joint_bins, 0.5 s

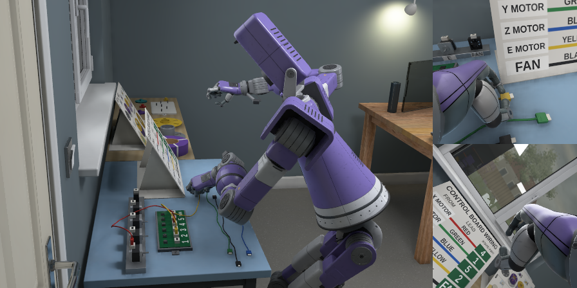R joints 90 115 -70 123 20 3 54, 467 -424 334, 71 -7 -70, 65 44 62, 14, tips 17 27 106, 17 67 108, 7 43 74, -10 40 66. L joints 60 -1 -74 94 -13 -86 112, 453 -170 18, 23 -45 -86, -89 -45 0, 5, tips 18 -33 106, 18 -60 107, 6 -45 63, -11 -43 56. Torso joints 402. Base. Camera 0 1576 843, 20 -92 -32, -97 -22 3

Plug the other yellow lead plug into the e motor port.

128 128 128 128 128 128 128 37 128 128 128 128 128 128 128 128 128 128 128 128 128 128 129 130 128 126 126 0 127 127 128 128 128 128 128 128 128 128 128 129 128 128 128 128
